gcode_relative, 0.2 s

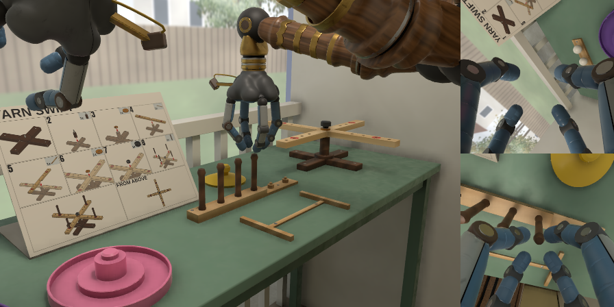R 557 -162 145, 0 0 -100, -55 -84 0, 34, tips 0 -27 179, 26 0 179, 0 27 179, -27 0 179. L 504 421 356, 81 0 -58, -57 -14 -81, 70, tips 0 45 179, 45 0 179, 0 -45 179, -45 0 179. Base. Camera -20 666 382, 60 -76 -25, -79 -62 0

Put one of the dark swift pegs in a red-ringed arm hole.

T1 G91 G1 X-0.5 Y-0.6 Z-7.8 A0.0 B0.0 C0.0 S33.7
T2 G91 G1 X0.1 Y0.3 Z-0.2 A0.0 B0.0 C0.0 S69.8
